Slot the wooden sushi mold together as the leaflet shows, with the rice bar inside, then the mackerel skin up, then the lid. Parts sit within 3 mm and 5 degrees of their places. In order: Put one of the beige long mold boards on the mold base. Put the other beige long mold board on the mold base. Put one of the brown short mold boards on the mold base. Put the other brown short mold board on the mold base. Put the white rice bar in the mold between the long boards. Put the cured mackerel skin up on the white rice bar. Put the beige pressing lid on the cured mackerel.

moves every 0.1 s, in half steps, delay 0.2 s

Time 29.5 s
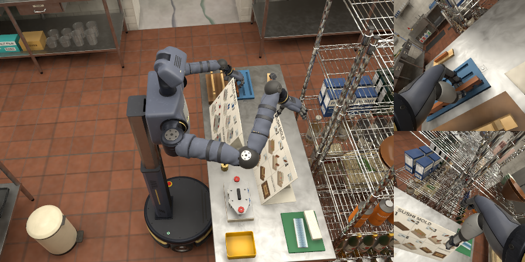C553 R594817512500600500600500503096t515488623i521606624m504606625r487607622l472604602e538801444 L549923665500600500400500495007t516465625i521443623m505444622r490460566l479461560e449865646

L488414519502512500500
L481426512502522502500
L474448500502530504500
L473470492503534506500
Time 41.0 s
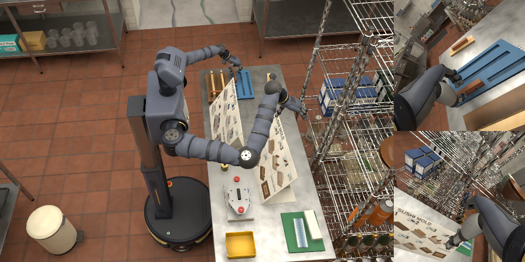C553 R594817512500600500600500503096t515488623i521606624m504606625r487607622l472604602e538801444 L548923697500600500400500496017t515468624i523436625m506437625r490460566l479461559e462856653

L500514500t500502500m500499500
L500504498
Ll501500500
hold
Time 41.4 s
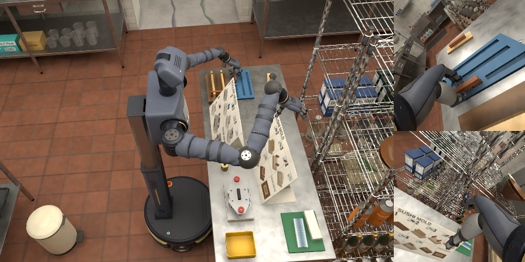C553 R594817512500600500600500503096t515488623i521606624m504606625r487607622l472604602e538801444 L548928697500600500400500496018t515469624i523436625m506437625r490460566l478461560e464857652

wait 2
Lt501488499i498508498m498510496
Li498510497
Lt501488498i498509497m499509496
Lt502485497i499509497m500509496
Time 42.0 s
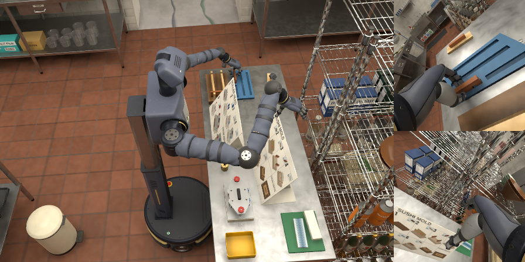C553 R594817512500600500600500503096t515488623i521606624m504606625r487607622l472604602e538801444 L548928697500600500400500496015t515468624i523437625m505438624r490460567l479461560e464857652

Lt502483496i499510496m500509495
Lt501481494m500509495
Lt501478493
Lt501477492
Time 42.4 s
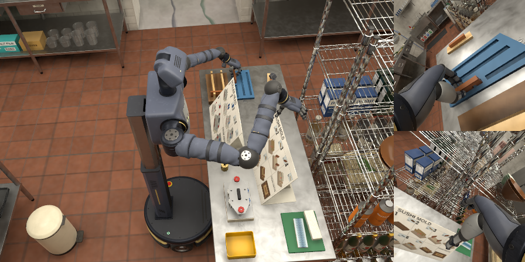C553 R594817512500600500600500503096t515488623i521606624m504606625r487607622l472604602e538801444 L548927697500600500400500496007t515465625i521443624m504443623r490460567l479461560e464857652

hold
hold
L500486500
L500468500502498500500
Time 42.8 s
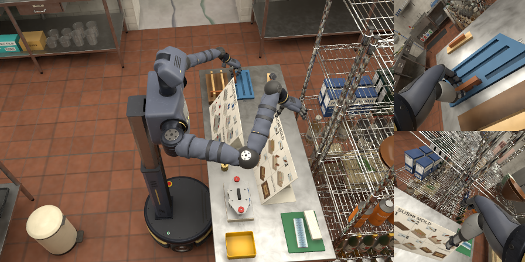C553 R594817512500600500600500503096t515488623i521606624m504606625r487607622l472604602e538801444 L548927697500600500400500496007t515464625i521443624m503443622r490460567l479461560e464857652

L500448500
L496434500500496500500
L490420501496488502500
L484418499494480503500
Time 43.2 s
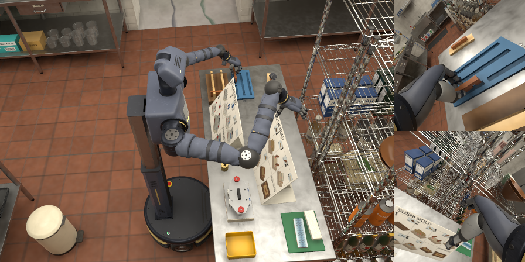C553 R594817512500600500600500503096t515488623i521606624m504606625r487607622l472604602e538801444 L548919697500600501400500494006t515464625i521442624m503443622r490460567l479461560e459853656

L480444498494472503500
L476478496492466505500
L474492498493464507500
L474496500492464505500
